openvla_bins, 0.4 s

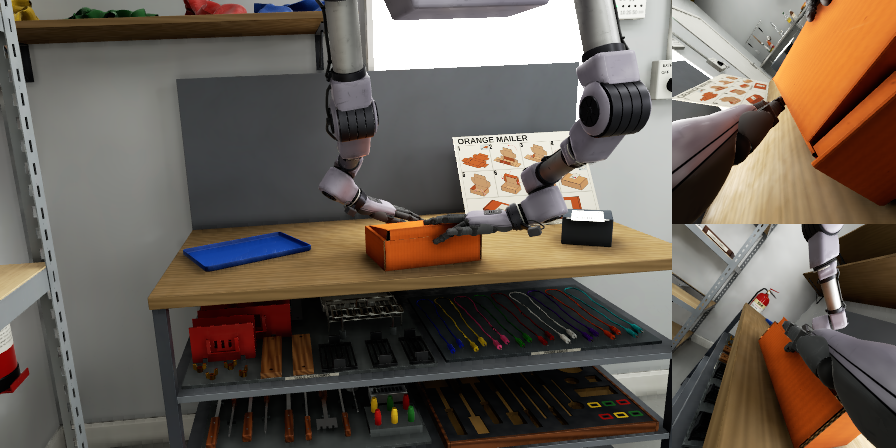R 299 70 1295, -44 81 38, -87 -49 6, 16, tips 56 104 74, 27 114 121, 5 156 99, -20 145 97, -44 122 86. L 146 42 1508, 23 87 44, -95 30 -10, 30, tips 58 -103 74, 30 -143 97, 5 -153 101, -20 -145 97, -44 -122 85. Base. Camera 1214, -4 -97 -23

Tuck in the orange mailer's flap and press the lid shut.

139 137 132 121 132 105 21 128 128 128 128 130 127 128 128 128 128 128 128 128 128 128 128 128 128 128 128 128 79 123 126 128 128 128 128 128 128 128 128 128 128 128 128 128 128 128 128
